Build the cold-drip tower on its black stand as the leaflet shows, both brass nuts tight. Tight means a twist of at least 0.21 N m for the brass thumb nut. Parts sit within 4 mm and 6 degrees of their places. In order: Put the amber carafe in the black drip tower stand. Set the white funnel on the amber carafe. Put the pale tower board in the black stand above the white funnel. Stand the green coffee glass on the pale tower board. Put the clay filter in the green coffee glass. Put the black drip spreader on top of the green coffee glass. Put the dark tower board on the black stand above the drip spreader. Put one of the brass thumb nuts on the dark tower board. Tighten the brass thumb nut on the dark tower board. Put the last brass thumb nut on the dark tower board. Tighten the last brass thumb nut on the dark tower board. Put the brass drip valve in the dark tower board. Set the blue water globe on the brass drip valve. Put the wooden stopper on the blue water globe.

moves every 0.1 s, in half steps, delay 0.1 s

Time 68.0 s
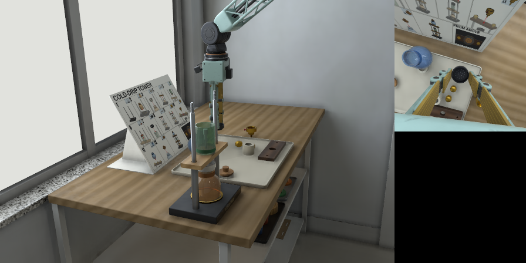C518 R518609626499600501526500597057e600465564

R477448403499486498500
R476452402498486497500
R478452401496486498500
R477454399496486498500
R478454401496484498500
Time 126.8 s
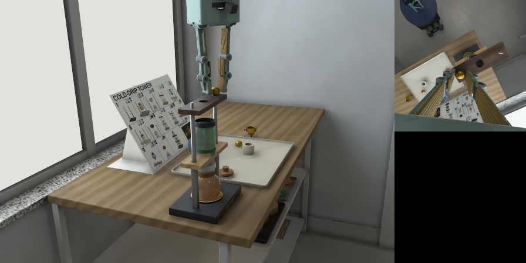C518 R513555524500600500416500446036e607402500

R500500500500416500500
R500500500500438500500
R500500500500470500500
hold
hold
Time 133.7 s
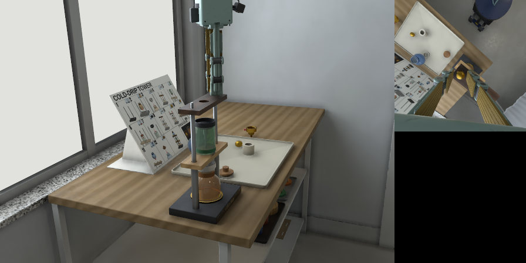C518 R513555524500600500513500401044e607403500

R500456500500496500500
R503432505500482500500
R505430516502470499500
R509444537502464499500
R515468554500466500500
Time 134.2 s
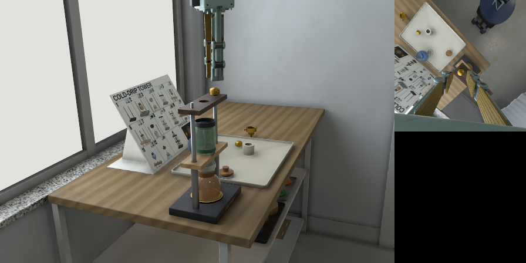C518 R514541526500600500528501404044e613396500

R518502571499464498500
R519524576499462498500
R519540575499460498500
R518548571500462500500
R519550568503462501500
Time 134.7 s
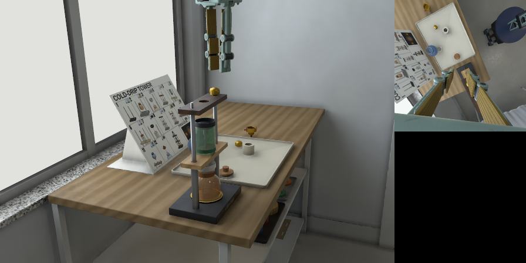C518 R518545544500600499559499419044e613400512

R520552566503462501500
R518554567503460501500
R518554567501460502500
R517552565501462502500
R518554567503462501500
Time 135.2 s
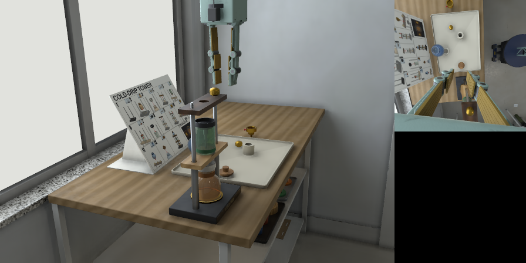C518 R523558561500600499583499445044e611407523

R517554565503462501500
R517554565503462501500
R518554567503462501500
R518554567503462501500
R519554564501462502500
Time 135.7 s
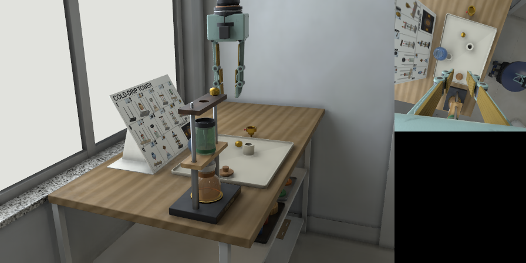C518 R527571576501600499596499474044e609415533

R519554564501460502500
R517554565501460502500
R518554567503462501500
R518554567503462501500
R516556563504462502500
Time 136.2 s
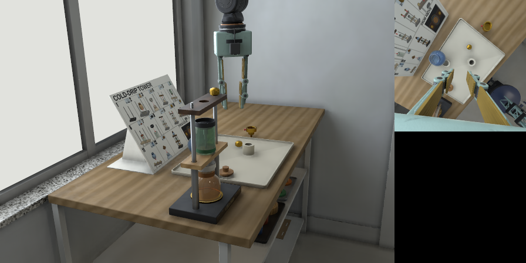C518 R533587595501600499599499513044e608428548

R516558563504462502500
R516560560503462501500
R515560559501462502500
R515566554501462502500
R515568550504462502500
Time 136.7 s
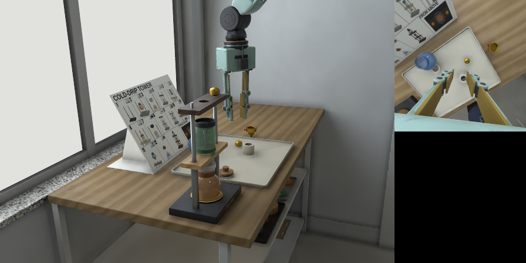C518 R537602611501600499588500547044e608442560

R511570545504462502500
R509564530503468501500
R504550518503478501500
R501530506
hold
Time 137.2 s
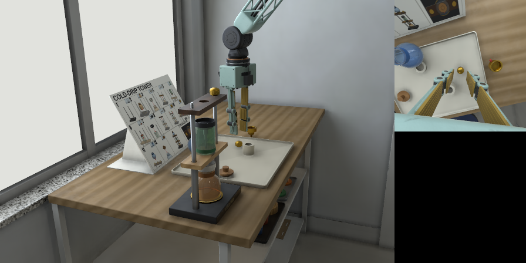C518 R539618619501600499572500569044e606454566

R502500499501500502500
hold
hold
R499512498
R500526500
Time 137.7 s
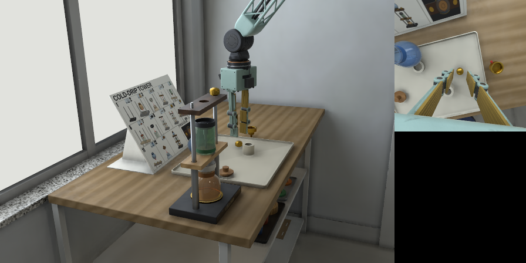C518 R539618619500600500572500569044e606454566

R500538500
R500538500
R502534499
R502528499
R500514500
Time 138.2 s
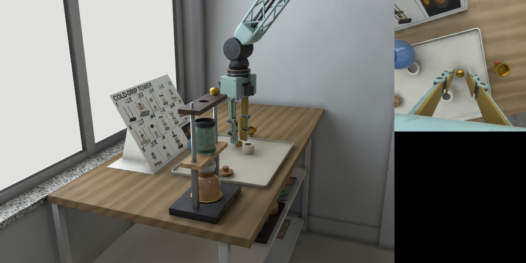C518 R540628619501600499572500569044e605460567

hold
hold
hold
R500500500501500502460
R500500500500500500460
R500500500500500500460
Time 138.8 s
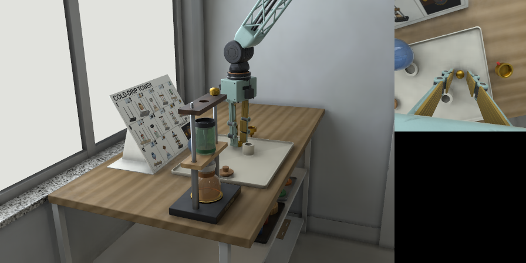C518 R539629619500600500572500569043e605460567

R500500500500500500468
hold
hold
R500490500
R500472500
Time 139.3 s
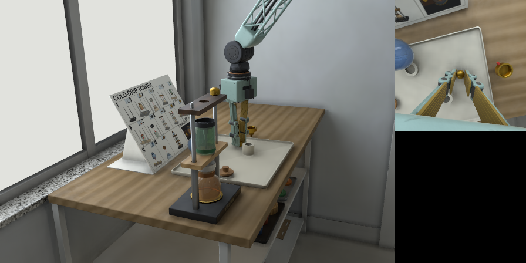C518 R539628619500600500572500569027e605460567

R500456500
R500450500
R500462500
hold
R500496500
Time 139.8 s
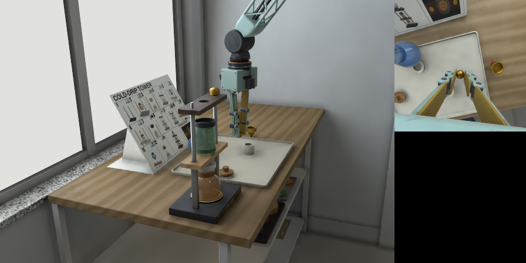C518 R540618619500600500572500569027e607453566

hold
hold
hold
R492488486500492500500
R484474470500484500500
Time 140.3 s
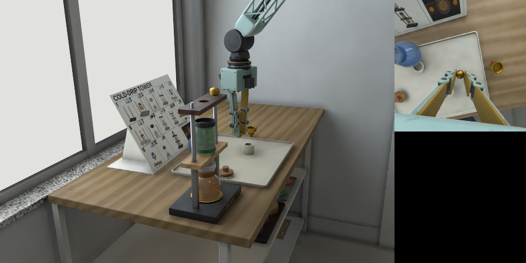C518 R539618618500600500571501571027e606452565

R475454449502474499500
R470442436501468497500
R463434426499462498500
R461434426499462498500
R463436426497462499500
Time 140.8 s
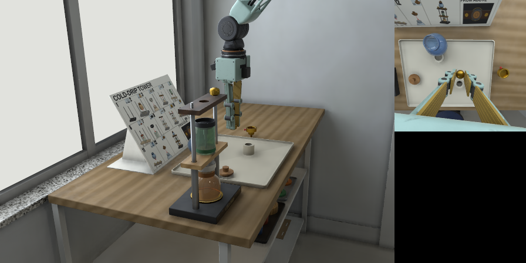C518 R532605604500600501550499586027e604442555

R462434427497462499500
R463434426496460498500
R462434424498460497500
R462434427499462498500
R461434426497462499500
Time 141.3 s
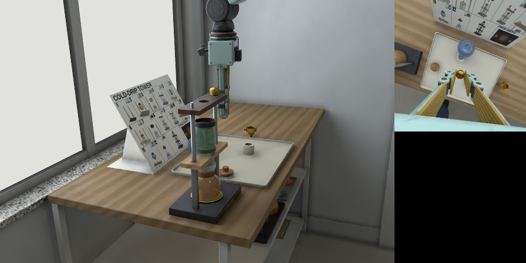C518 R521586583500600501514499599027e602428538

R462436427497462499500
R462434424497460499500
R462436424497460499500
R462436424497462499500
R464438423497462499500
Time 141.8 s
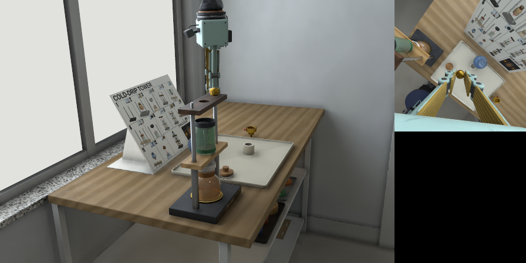C518 R512571566500600501481499598027e601421527

R466440422499462498500
R466440420500462500500
R467444417498462501500
R470446415497462499500
R473450411497460499500
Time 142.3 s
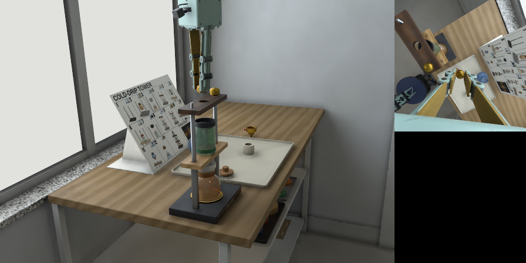C518 R503556545500600501449499586027e601414513

R475456407497460499500
R479462405499462498500
R484468402497462499500
R489476399497462499500
R495488397498462501500
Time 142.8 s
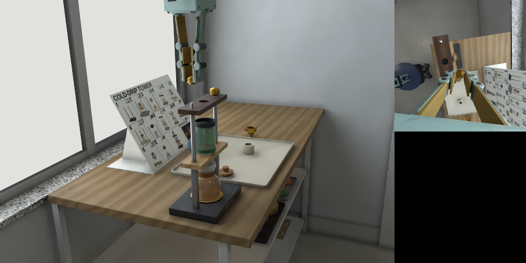C518 R498546520500600501422500563027e601409499

R500498394498462501500
R502506397497462499500
R505510405499464498500
R502518428497472499500
R501522452497482499500
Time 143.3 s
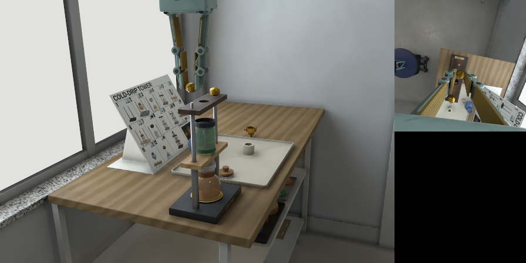C518 R498547493500600501405500532027e601406482

R501516478
R500508493
hold
hold
R500510500
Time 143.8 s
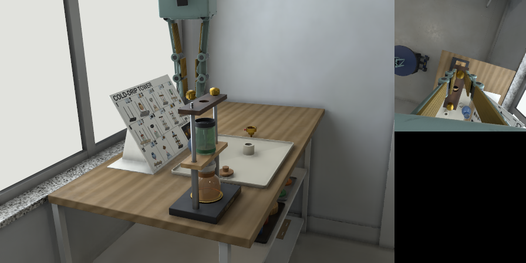C518 R498549490500600500404500528027e600407481

R500518500
R500524500
R500522500
hold
hold
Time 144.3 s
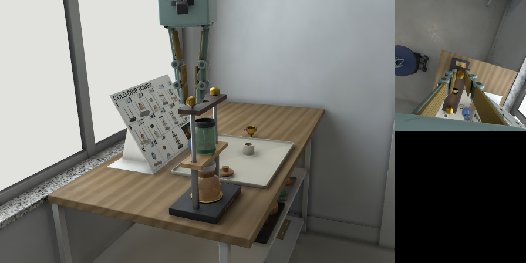C518 R498553490500600500404500528027e598409481

hold
R500502500500532500500
R500502500500566500500
R500502500500582500500
R500502500500582500500
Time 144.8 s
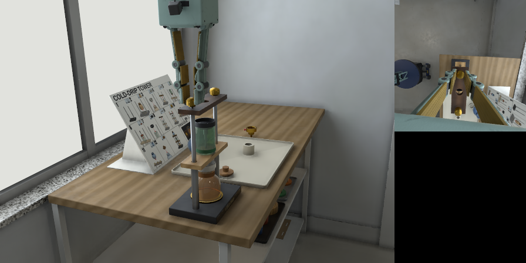C518 R498554490500600500421500562027e598409481

R500502500500584500500
R500502500500584500500
R500502500500584500500
R500502500500582500500
R500502500500582500500
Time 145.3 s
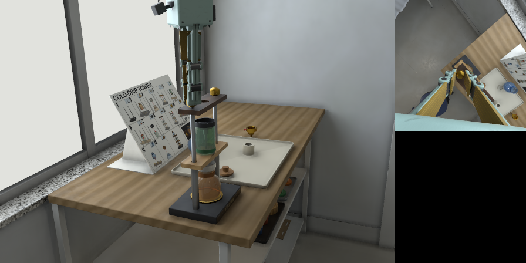C518 R498554490500600500486500599027e599408481

R498502501500582500500
R498502501500582500500
R498502501500582500500
R498502501500582500500
R498502501500582500500
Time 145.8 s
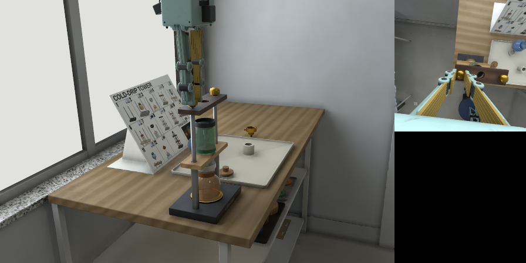C518 R498554490500600500557500582027e599408481

R498502501500582500500
R498502501500584500500
R498502501500584500500
R498502501500582500500
R499502503502582499500
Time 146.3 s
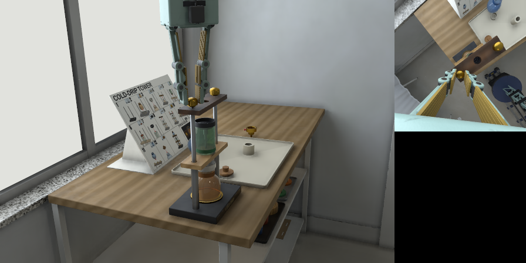C518 R498554490500600500596500527027e599408481

R499502503500582500500
R499502503500582500500
R501502502500584500500
R500502500502584499500
R501502502500582500500
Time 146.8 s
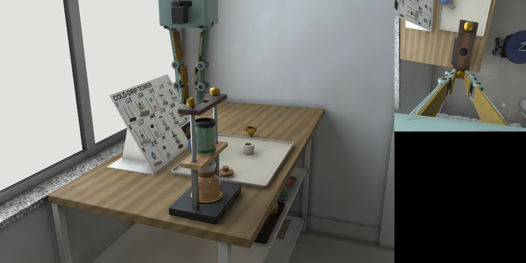C518 R497554490500600500585500447027e599408481

R501502502500582500500
R501500502500576500500
R501500502500548500500
R501500502500520500500
hold
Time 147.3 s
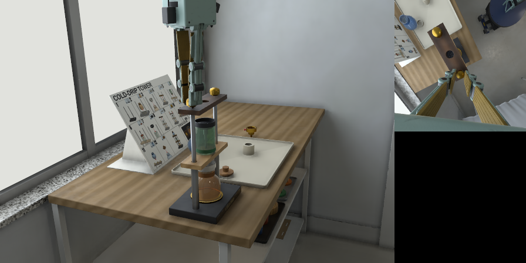C518 R497554490499600500548500412027e599408481

hold
R501502502499498498515
R501502502499498498509
hold
R500500500
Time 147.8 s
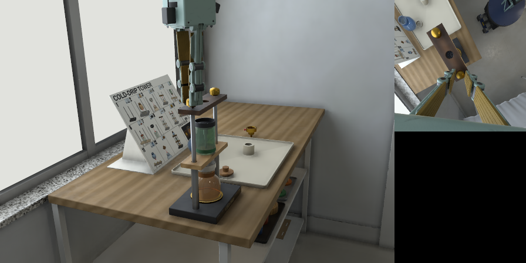C518 R498554490500600499548499412036e598409482

R499498498502494499500
R500500500502466499500
R500500500500434500500
R500500500498416501500
R500498500500412500500
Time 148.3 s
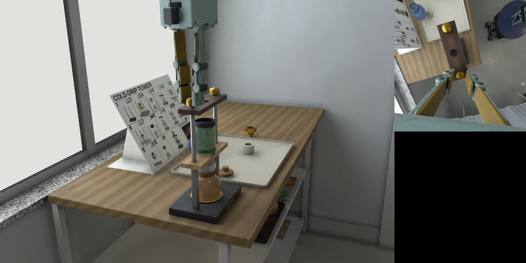C518 R498554490500600500578500437036e598409481

R500500500500414500500
R500500500500416500500
R500500500500416500500
R500500500500414500500
R500500500500414500500
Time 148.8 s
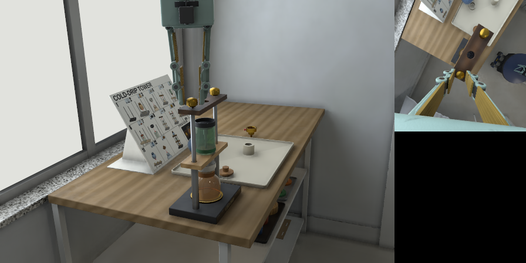C518 R497554490500600500599500511036e598409481

R500500500500416500500
R500500500500416500500
R500500500500414500500
R500500500500414500500
R500500500500414500500
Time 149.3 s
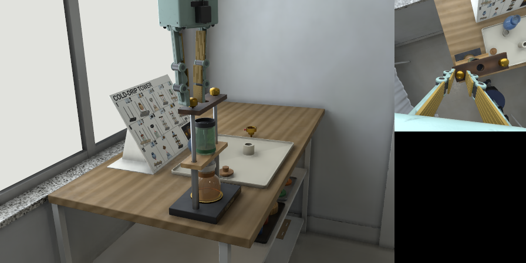C518 R498554490500600500563500577036e598408481

R500500500500416500500
R500500500500416500500
R500500500500416500500
R500500500500414500500
R500500500500414500500
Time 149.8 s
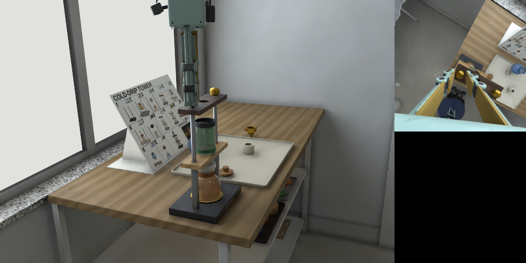C518 R498554490500600500491500600036e598408481

R500500500500416500500
R500500500500416500500
R500500500500414500500
R500500500500414500500
R500500500500414500500
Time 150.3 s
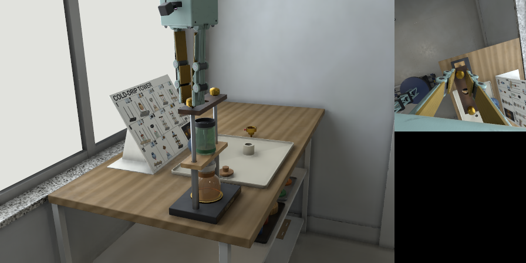C518 R498554490500600500423500564036e598408481

R500500500500416500500
R500500500500416500500
R500500500500416500500
R500500500500414500500
R500500500500414500500
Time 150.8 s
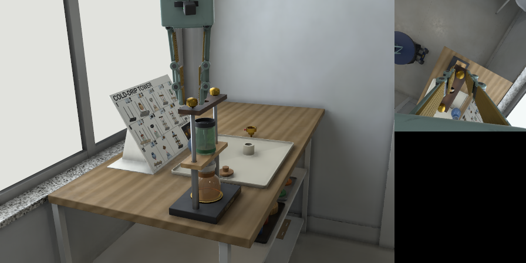C518 R498554490500600500400500500036e598409481

R500500500500414500500
R500500500500414500500
R500500500500414500500
R500500500500416500500
R500500500500416500500
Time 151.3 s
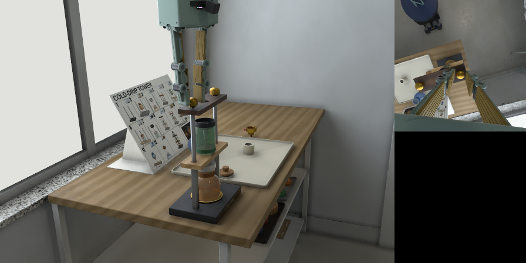C518 R498554490500600500435500424036e598409481

R500500500500422500500
R500500500500450500500
R500500500500480500500
hold
hold
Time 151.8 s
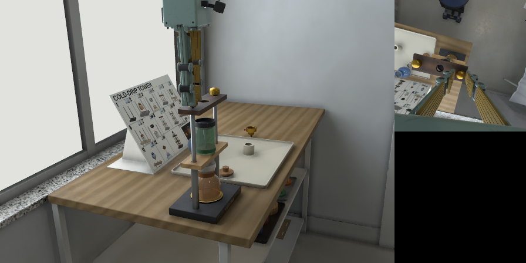C518 R498554490500600500469500405036e598409481

R500500500500502500464
hold
hold
hold
hold
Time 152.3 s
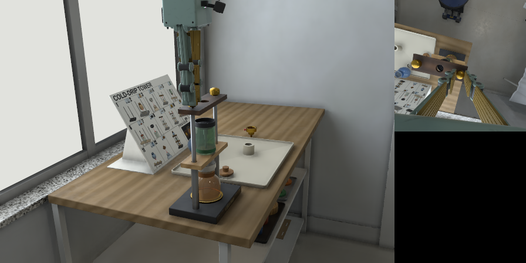C518 R497554490500600500468500405027e598409481

hold
R500500500500506500500
R500500500500534500500
R500500500500566500500
R500500500500584500500
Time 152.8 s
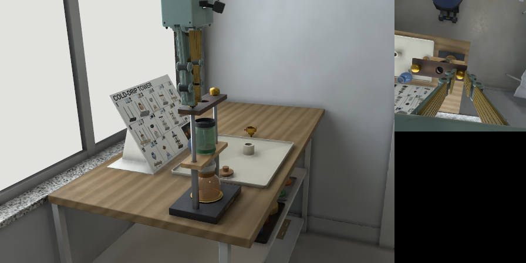C518 R497554490500600500446500416027e598409481

R501500502500586500500
R501500502500584500500
R500500500500584500500
R500500500500586500500
R500500500500586500500
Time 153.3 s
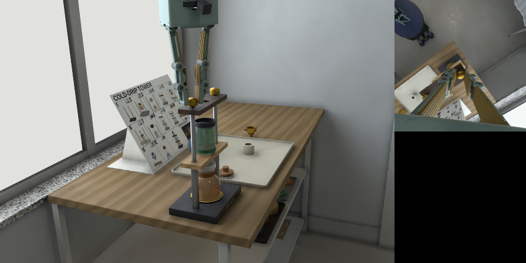C518 R497554490500600500402500478027e598409481

R501500502500584500500
R500500500500584500500
R500500500500586500500
R500500500500586500500
R500500500500586500500
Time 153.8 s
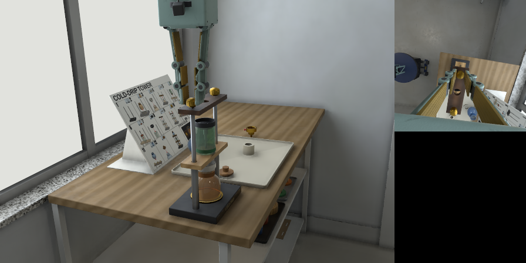C518 R498554490500600500415500553027e598409481

R500500500500586500500
R500500500500584500500
R500500500500584500500
R500500500500586500500
R500500500500586500500
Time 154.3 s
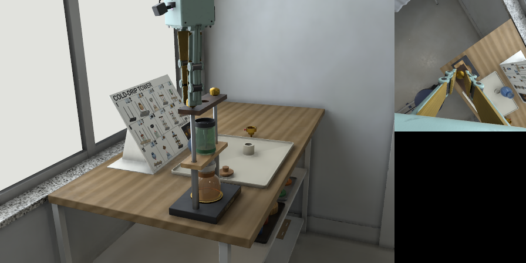C518 R498554490500600500477500597027e598408481

R500500500500586500500
R500500500500584500500
R500500500500584500500
R500500500500586500500
R500500500500586500500
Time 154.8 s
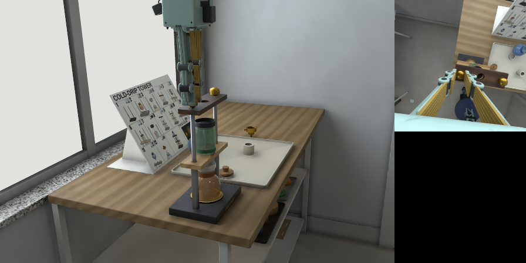C518 R498554490500600500552500585027e599408481

R500500500500586500500
R498500501500584500500
R500500500500584500500
R500500500500586500500
R500500500500586500500
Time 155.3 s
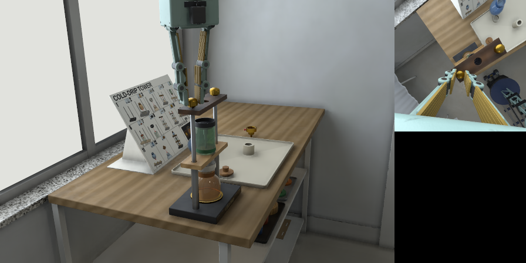C518 R498554490500600500597500525027e599408481

R498500501499586498500
R498500501499586498500
R500500500500586500500
R500500500501584502500
R500500500500586500500
